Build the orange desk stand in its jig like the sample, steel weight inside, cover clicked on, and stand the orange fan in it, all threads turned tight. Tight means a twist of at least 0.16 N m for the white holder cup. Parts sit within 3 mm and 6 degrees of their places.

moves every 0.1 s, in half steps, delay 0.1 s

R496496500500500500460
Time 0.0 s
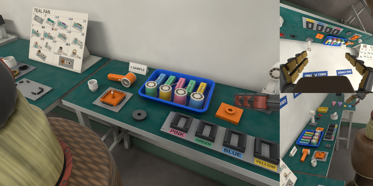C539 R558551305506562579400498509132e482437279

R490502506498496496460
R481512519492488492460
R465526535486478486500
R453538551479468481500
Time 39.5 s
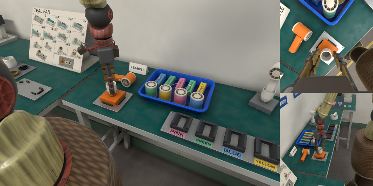C539 R469612405499600501542501409050e459451354

R500496496502388500500
R502496498502388500500
R502496498500390498500
R500498498500390498500
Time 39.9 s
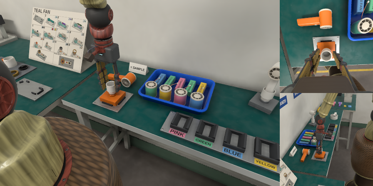C539 R469612405499600501596501471050e459451353

R500498498500388498500
R502496498502388500500
R502496498502388500500e504500510
R502496496500388498500
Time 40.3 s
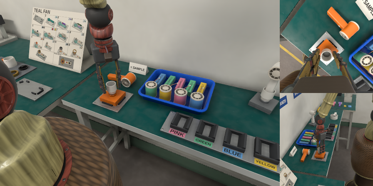C539 R469612405499600501586501552050e459450354

R500498498500388498500
R500498498502388498500
R500496498502388500500
R500496496500388500500
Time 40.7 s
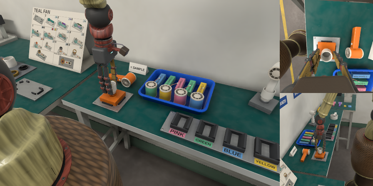C539 R469612405499600501519499598050e459450354

R502498498500390498500
R502498498502390498500
R500496498502388500500
R500496498502388500500
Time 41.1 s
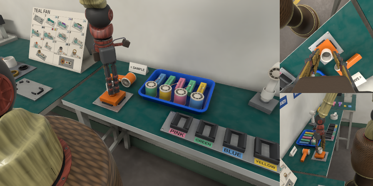C539 R469612405499600501440499580050e459451354

R502496498502396498500
R502496496500434498500
hold
R500498498
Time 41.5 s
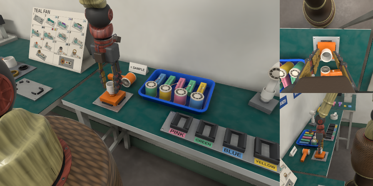C539 R469612405500600501409499541050e459451353

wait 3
R500496498500500500482
R500496498500502500500
hold
R502496496500504500500
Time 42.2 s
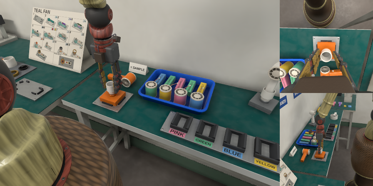C539 R469612405500600500409499542049e459451354

hold
R500498498502510502500
R500498498502548502500
R500498498500588502500
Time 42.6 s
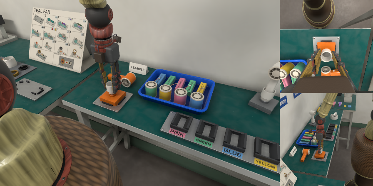C539 R469612405499600501413499549040e459450353

R500498498498608502490
R500498498500612502500
R502498498500612502500
R502498498500612502500
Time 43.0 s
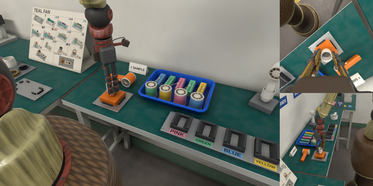C539 R469612405500600501474499597039e459451354

R502498498500612502500
R500498496500610502500
R500498496500610502500
R500498496500612502500
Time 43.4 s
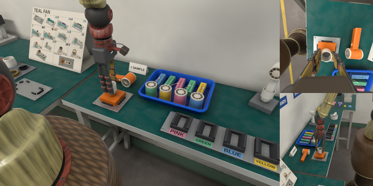C539 R469612405500600501554500584039e459451354

R500498498500612502500
R500498498500612502500
R500498496500612504500
R500498496502612504500
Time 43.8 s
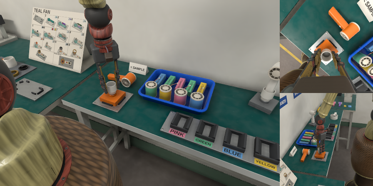C539 R469612405500600500599500516039e459451354

R500498496500612504500
R500498498500612504500
R500498498500612502500
R498498498500612502500
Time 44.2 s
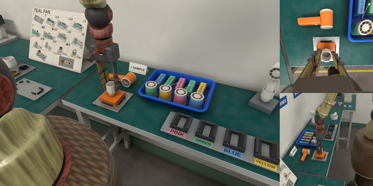C539 R469612405500600500578500437039e459451354

R498498498502612504500
R500498498502612504500
R500498498502612504500
R498498498502612502500
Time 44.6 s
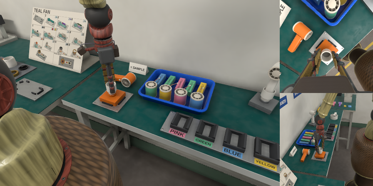C539 R469612405500600499506499400039e459451354

R498498498502612502500
R500498498504610502500
R500498500502610502500
R500498500502612502500
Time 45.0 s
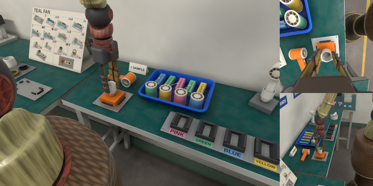C539 R469612404499600500430499428039e459451354

R500498500502612502500
R500498500502604500500
R500498500502566500500
hold
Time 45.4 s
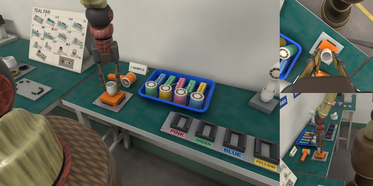C539 R469612404499600500400499498039e459451354

hold
R500498500502500500500
hold
hold
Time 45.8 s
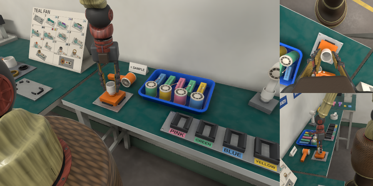C539 R469612404499600500400499503039e459451354

R500496498500500500500
hold
hold
hold
hold
